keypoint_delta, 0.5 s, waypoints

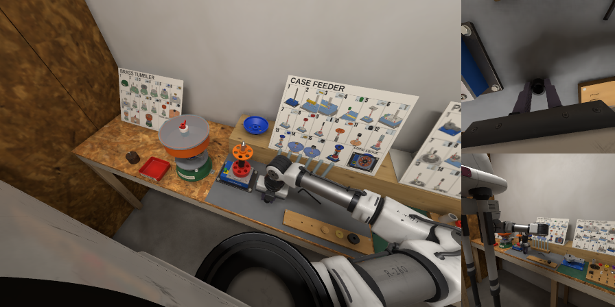R 154 655 305, 0 100 1, 93 0 -36, 26. Base. Camera 671, 0 77 64, 100 0 0

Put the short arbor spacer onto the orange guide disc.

R495460505505500498495500502 B500500500
